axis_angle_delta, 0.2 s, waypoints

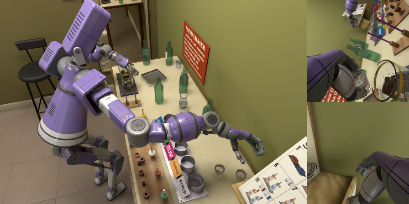R 322 -853 201, -29 -81 -50, 94 -34 1, 64, tips 15 7 124, 21 87 125, 4 86 125, -13 87 121. L 440 34 145, 52 -32 -79, 9 94 -33, 33, tips 16 -21 124, 24 -70 125, 6 -69 125, -10 -43 56. Base. Camera -255 -922 956, 49 54 -69, 71 -70 -4

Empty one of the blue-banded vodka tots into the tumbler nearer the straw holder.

right position: 0.0 0.0 0.0; rotation: -0.12 0.13 -0.98 0.8; gripper: 6.5; thumb: 0.0 0.0 0.0; index: 0.0 0.0 0.0; ring: 0.0 0.0 0.0
left position: -0.3 0.1 -0.2; rotation: -0.38 -0.93 0.00 12.9; gripper: 1.9; thumb: 0.3 -3.2 -1.1; index: -0.3 1.7 -0.5; middle: 0.0 1.6 -0.6; ring: 0.0 0.0 0.0
base: 0.0 0.0 0.0
